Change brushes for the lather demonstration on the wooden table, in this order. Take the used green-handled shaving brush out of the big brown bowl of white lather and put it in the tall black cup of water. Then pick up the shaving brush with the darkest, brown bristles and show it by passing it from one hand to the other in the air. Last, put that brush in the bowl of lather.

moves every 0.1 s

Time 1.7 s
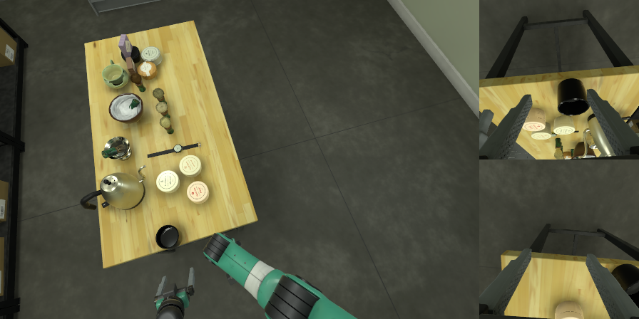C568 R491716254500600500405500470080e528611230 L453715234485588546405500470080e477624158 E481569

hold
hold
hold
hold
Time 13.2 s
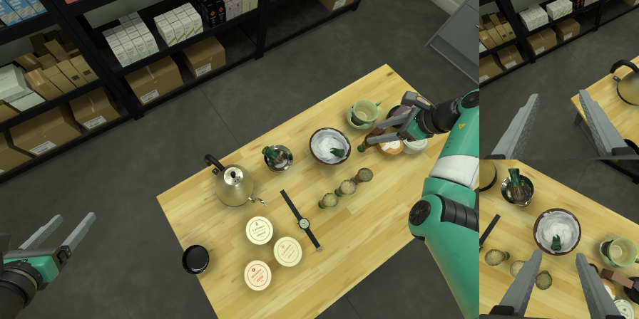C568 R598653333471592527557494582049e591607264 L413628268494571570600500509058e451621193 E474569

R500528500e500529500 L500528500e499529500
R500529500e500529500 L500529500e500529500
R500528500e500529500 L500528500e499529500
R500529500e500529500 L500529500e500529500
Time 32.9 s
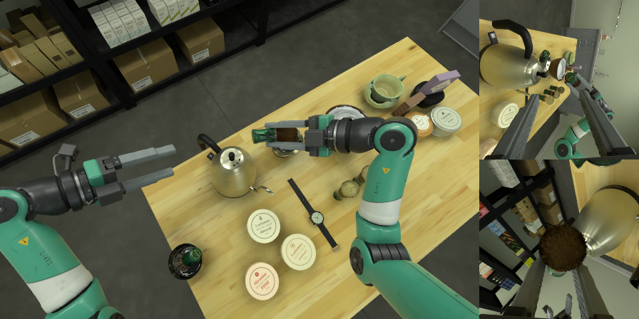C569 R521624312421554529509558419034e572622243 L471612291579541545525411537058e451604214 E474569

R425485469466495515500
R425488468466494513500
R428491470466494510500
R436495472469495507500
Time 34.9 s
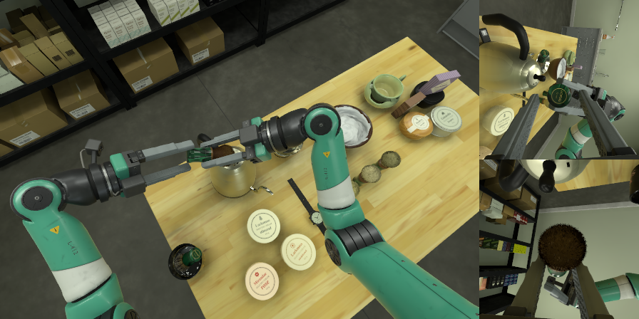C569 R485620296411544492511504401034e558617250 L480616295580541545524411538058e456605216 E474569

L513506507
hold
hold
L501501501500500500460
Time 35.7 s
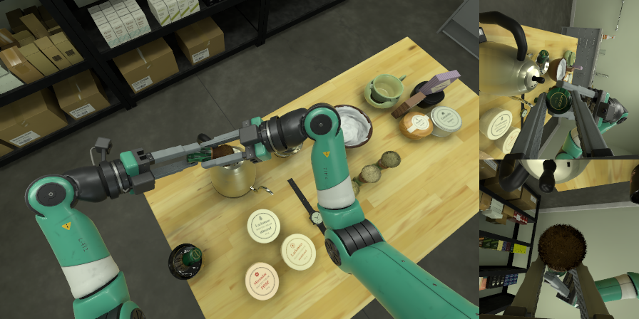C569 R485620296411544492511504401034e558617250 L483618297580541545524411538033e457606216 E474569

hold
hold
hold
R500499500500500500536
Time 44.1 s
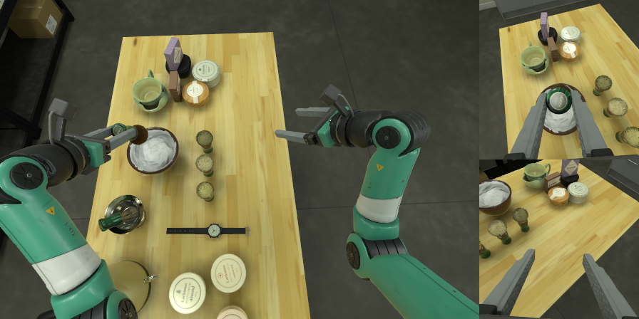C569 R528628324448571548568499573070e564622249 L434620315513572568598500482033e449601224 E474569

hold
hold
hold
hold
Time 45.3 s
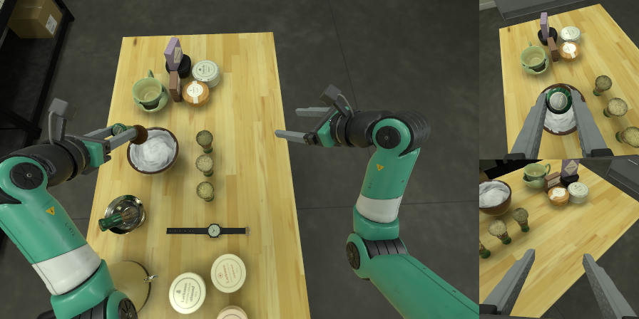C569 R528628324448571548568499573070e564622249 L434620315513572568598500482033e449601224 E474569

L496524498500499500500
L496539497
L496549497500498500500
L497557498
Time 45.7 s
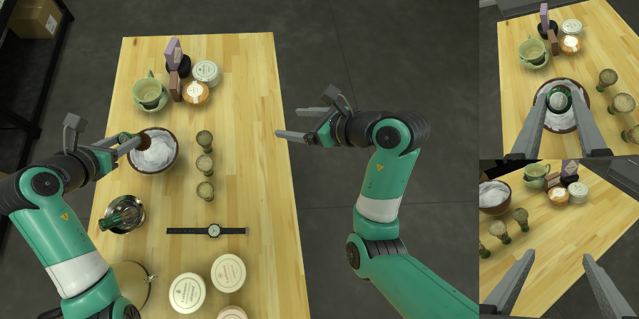C569 R528628324448571548568499573070e564622249 L433631314512572568598500483033e450605221 E474569

L498563498
L499563499
L500559499
L500552499
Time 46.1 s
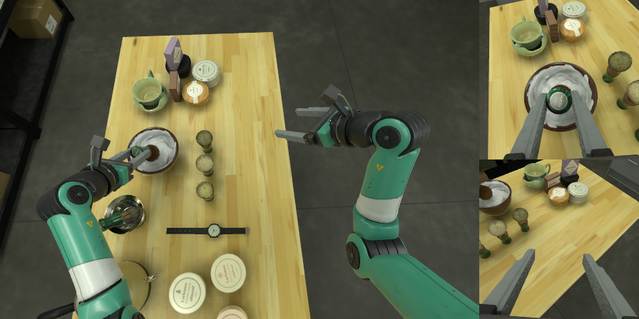C569 R528628324448571548568499573070e564622249 L432650314512572569599499483033e451609218 E474569

L500545499
L500537499
L499528499
L499518499
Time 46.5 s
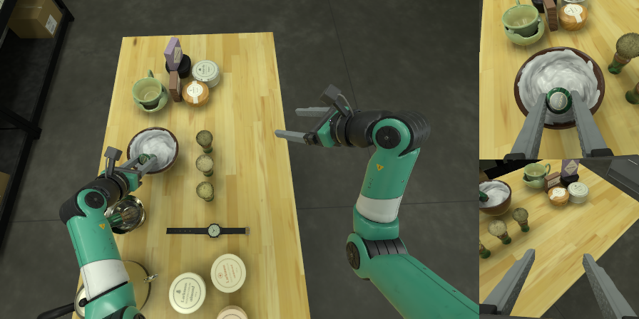C569 R528628324448571548568499573070e564622249 L432660314512572569599500483033e452609217 E474569

L499509499499500501513
hold
L500501500
L501500500500500500500
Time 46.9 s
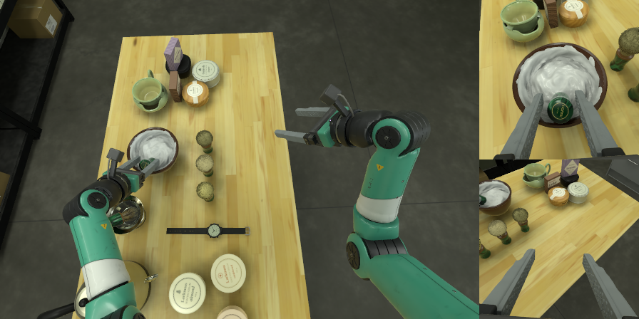C569 R528628324448571548568499573070e564622249 L432663313511572568599500483046e452609217 E474569

hold
hold
L500500500
hold
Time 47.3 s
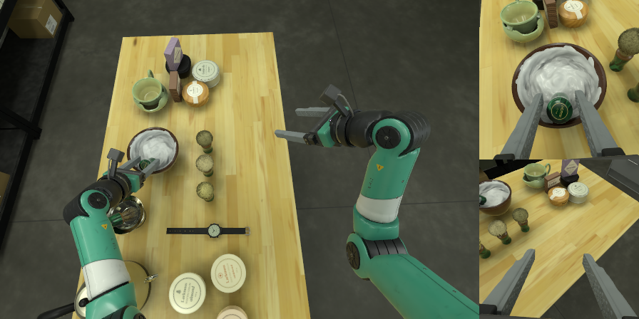C569 R528628324448571548568499573070e564622249 L432663313511572568599500483046e452609217 E474569

hold
hold
L498489492
L497477483
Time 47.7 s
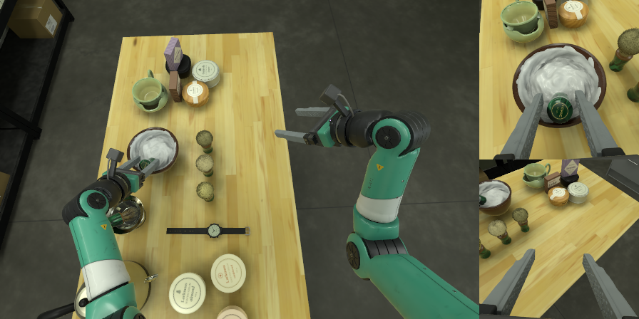C569 R528628324448571548568499573070e564622249 L432661313511572568599500483046e452610217 E474569

L495461473
L494448467500500499534
L494438465
L494435464
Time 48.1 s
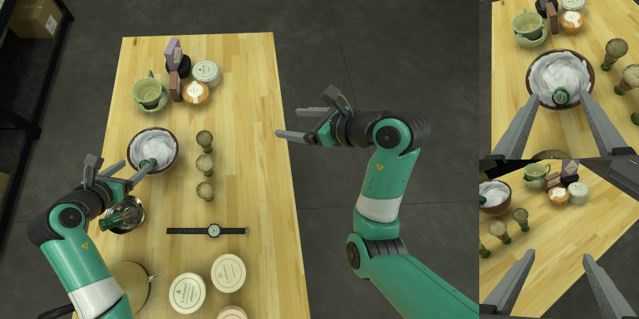C569 R528628324448571548568500574070e564622249 L430646303512572568599500484066e452615211 E474569

L495441467
L496451471
L498468480
L499482488
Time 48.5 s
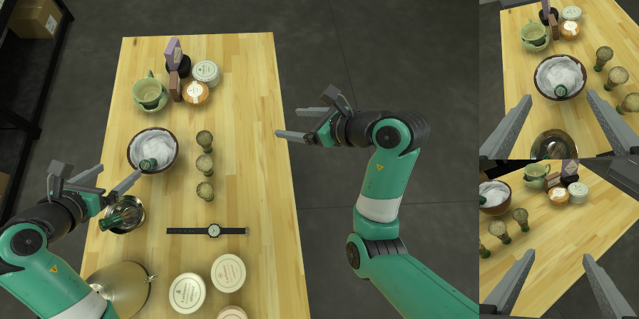C569 R528628324448571548568499574070e564622249 L429631295512572568599500484080e450615208 E474569

hold
L500497499500500501500
L500499500
hold
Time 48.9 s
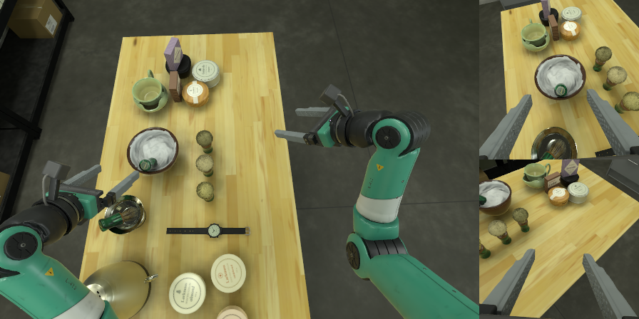C569 R528628324448571548568499573070e564622249 L429630294511572568599500484080e450615208 E474569

hold
hold
hold
hold
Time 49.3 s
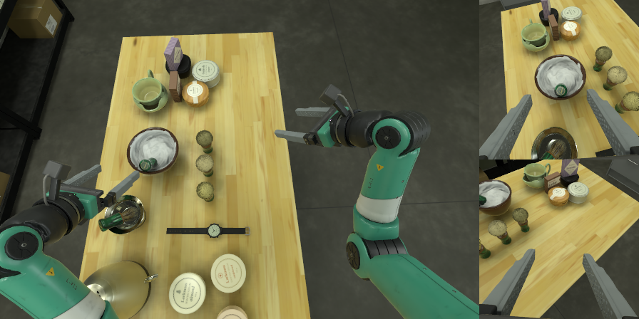C569 R528628324448571548568499573070e564622249 L429630294511572568599500484080e450615208 E474569

hold
hold
hold
hold
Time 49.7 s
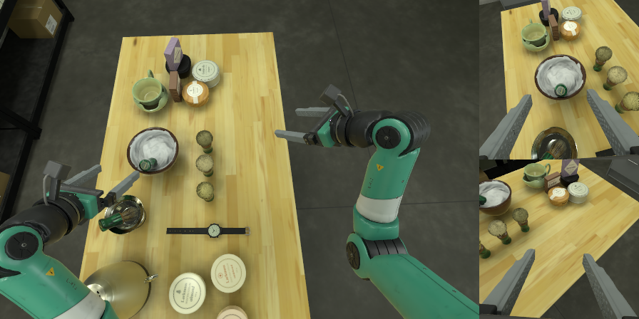C569 R528628324448571548568499573070e564622249 L429630294511572568599500484080e450615208 E474569

hold
hold
hold
hold
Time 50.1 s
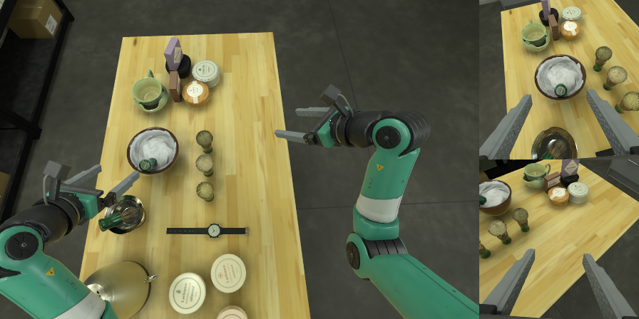C569 R528628324448571548568499573070e564622249 L429630294511572568599500484080e450615208 E474569

hold
hold
hold
hold
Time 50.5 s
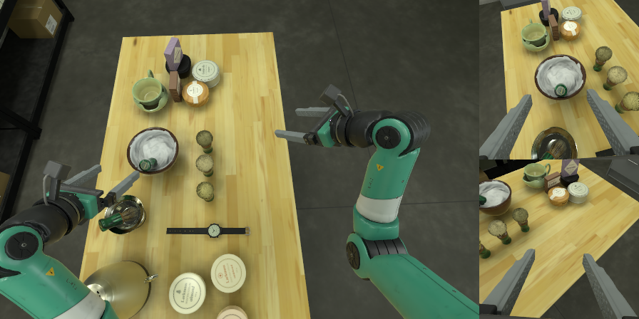C569 R528628324448571548568499573070e564622249 L429630294511572568599500484080e450615208 E474569

hold
hold
hold
hold
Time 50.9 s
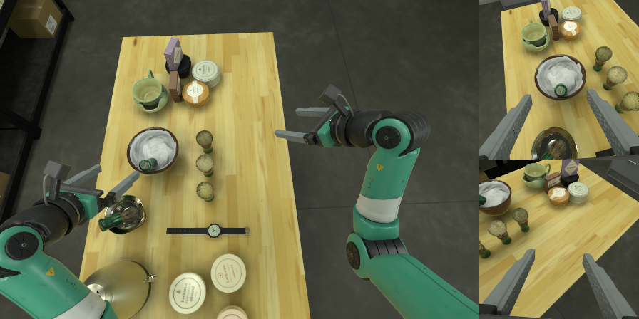C569 R528628324448571548568499573070e564622249 L429630294511572568599500484080e450615208 E474569

done
